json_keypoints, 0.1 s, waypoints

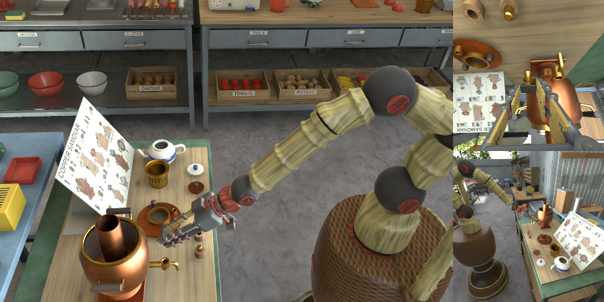R 656 85 156, 77 10 -64, -13 99 0, 35. Camera 458 771 1072, 4 -76 -65, -100 -8 3
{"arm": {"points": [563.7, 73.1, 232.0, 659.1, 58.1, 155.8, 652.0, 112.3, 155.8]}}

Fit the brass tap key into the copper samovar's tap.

{"arm": {"points": [541.2, 88.2, 228.3, 652.9, 93.7, 183.8, 650.2, 113.5, 183.9]}}
